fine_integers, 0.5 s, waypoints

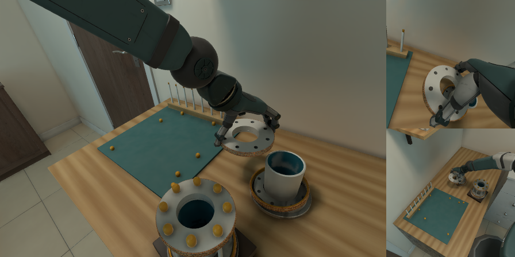R 700 -118 132, 4 9 -100, 94 -33 0, 96, tips 15 -23 117, 21 115 118, 4 114 121. Base. Camera 403 -362 425, 44 70 -57, 79 -61 -13
70005,-11849,13185,-25204,-17808,-1247,9600,1512,-2256,11729,2116,11538,11834,402,11446,12069,0,0,0

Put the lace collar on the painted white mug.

71114,-21085,14072,-26253,-16405,-1075,9600,1477,-1383,12055,1985,10859,12095,484,10945,12205,10,0,-1
